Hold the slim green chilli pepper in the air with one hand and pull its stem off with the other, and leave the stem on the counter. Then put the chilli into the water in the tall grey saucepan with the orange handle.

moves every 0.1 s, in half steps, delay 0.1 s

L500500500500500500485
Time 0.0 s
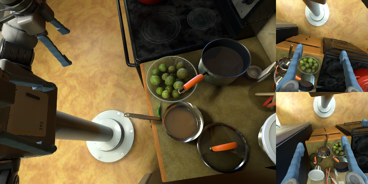C568 R436572266500600500478500598124e424538189 L416599332500600500478500598124e399568407

L511506496499496502500
L527516490497490501470
L551530480496480505500
L575544472493468506464
L595556463491460509500
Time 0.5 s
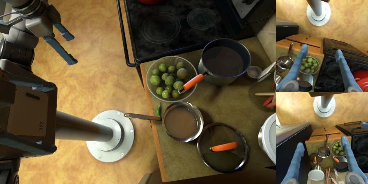C568 R436572266500600500478500598124e424538189 L421602331499600498472501596088e401569406

L607562460489456508485
L613566458489454508500
L613566458489454508485
L614568456489454508500
L614568456490454506485
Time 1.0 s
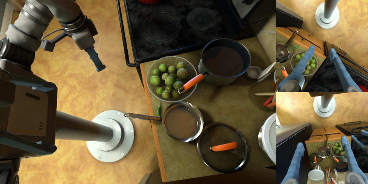C568 R436572266500600500478500598124e424538189 L442614323493599490444504583049e413578401

L614568456490454506500
L614566456490454506491e553562459
L615566457488454506500
L615566457488452507500
L615566457488452506500
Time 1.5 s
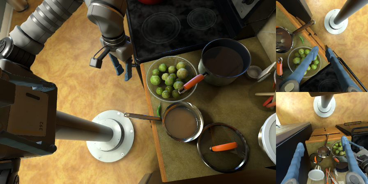C568 R436572266500600500478500598124e424538189 L465628314491598481421505561026e424589393

L615566457489452508500
L609568457490454506500
L600574457490454506500
L583584455490456506500
L564596453490458506500
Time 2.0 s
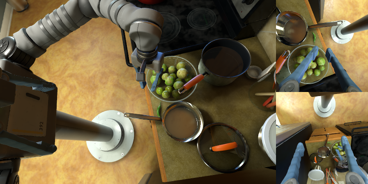C568 R436572266500600500478500598124e424538189 L486641306492596472406502533026e433599382

L543594456491464505500e513582473
L523580465493472501500
L509556476496482500500
hold
hold
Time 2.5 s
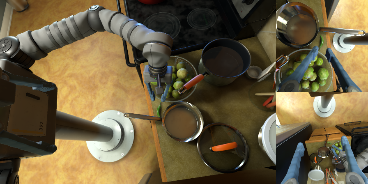C568 R436572266500600500478500598124e424538189 L493657299495594467401500513026e436613376

L501504498
hold
hold
L500504500
L497520492503500499500
L495542482507502499500
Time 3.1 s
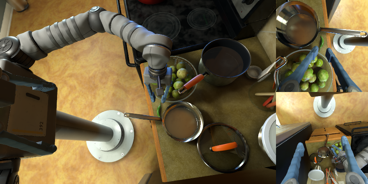C568 R436572266500600500478500598124e424538189 L493658298496594466401500512026e436615376

L493568472
L494588466507502499500
L495588469
L495580473
L497564479
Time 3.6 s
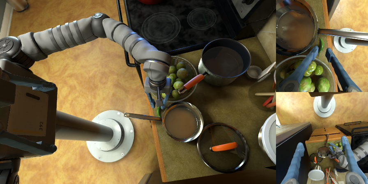C568 R436572266500600500478500598124e424538189 L492671294496595470401500513026e437620372

L497550483500500500484
L500532491
L500518496
hold
L500504500
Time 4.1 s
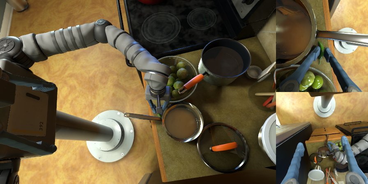C568 R436572266500600500478500598124e424538189 L492680291496595470401500513014e437625370

hold
L500504500500500500497
L500504500500500500497
L500504500500500500497
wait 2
L488488497
L476474495e498496510
L462456495e496490518
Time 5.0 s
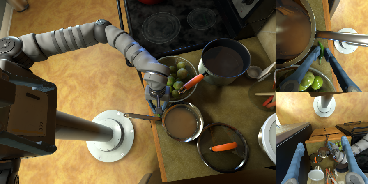C568 R436572266500600500478500598124e424538189 L491680290496595470401500513012e437625370

L454444505
L449436524
R502502501500500500483 L450432540501498503500
R511510510498504495500 L465432541498488510500
R523522517497510488465 L484436528492476516500
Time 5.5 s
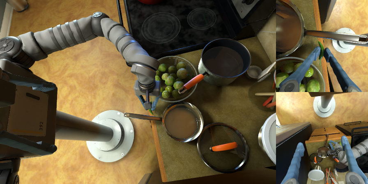C568 R436572266500600500478500598124e424538189 L482669294497595470401500512012e434622377

R541540530495518478500 L506440512490466522500
R556554540495524469460 L519442502489460523500
R568564548495528464461 L527442495488458525500
R571568551494530462470 L530442492488458525500
R572570554494530462500 L530440492488458525500
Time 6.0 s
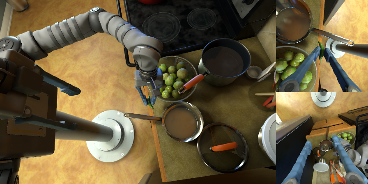C568 R446581273517599495493506600066e427538194 L484656296491592462402486489012e434618379

R572570554493530459482 L530440492487456523500e509494482
R572570554493530459500 L531440490487456523500e509496482
R572568554493532459481 L533442491487456523500
R573570552495532460500 L532442493487458523500
R573568552495530460500 L533440491487458523500
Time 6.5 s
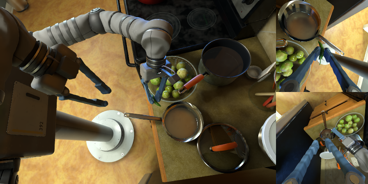C568 R460595284540590484517510598020e432539209 L490645294489587451413468462012e436616376

R571568551493530459500 L533440491487458523500
R570568553493530459500 L533440491488456525500
R570568553493530459500 L532440493488456525500
R570568553493530459500 L533440491486458524500
R571568551493530459500 L533442491487458523500
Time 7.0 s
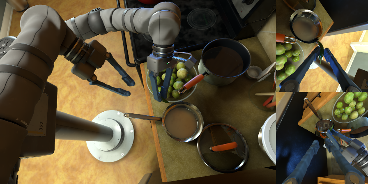C568 R474609294557576469540507591020e435542230 L496633292491580441434451443012e437613373

R567564550495528460500e504554622 L532444493488460521500
R555554542496524467500 L527452495491466518500
R543540531497518474500 L520464494493474514500
R526524519497512483500 L512478497496484509500
hold
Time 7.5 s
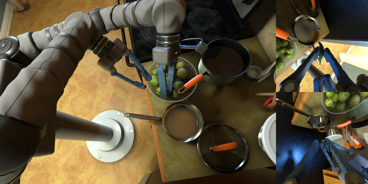C568 R485620303566560455556500583020e435551253 L502623291495575434456439434012e439611370

hold
R502502501
hold
hold
R508502488500492500500
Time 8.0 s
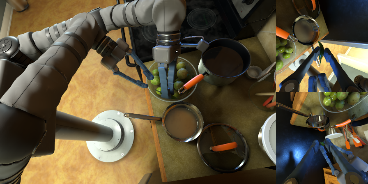C568 R487621303567558453558499582020e435553256 L502622291496575434459438433012e439610370

R515504478500484500500
R524506469500480500500
R528508469500478500500
R529508472500484500500
R529510476
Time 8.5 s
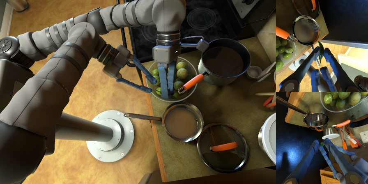C568 R490622299572558461549499587020e438552249 L502622291496575434458438433012e439611370

R527510480
R526510483
R519506489
hold
hold
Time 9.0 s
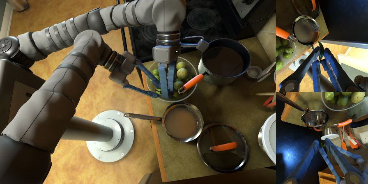C568 R495623295573558463546499589020e441552244 L502622291496575434458438433012e439611370

R500500500500500500480
R500500500
hold
hold
hold
hold
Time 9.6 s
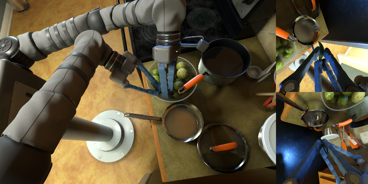C568 R495623295573558463546499589002e441553243 L502622291496575434458438433012e439611370

hold
R494500504
R488500507
R479500512
R473500514
R471500515
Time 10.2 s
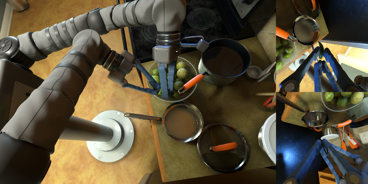C568 R493623297573558463546499589002e440552244 L502622291496575434458438433012e439611370

R470500517
R477500511
hold
hold
hold
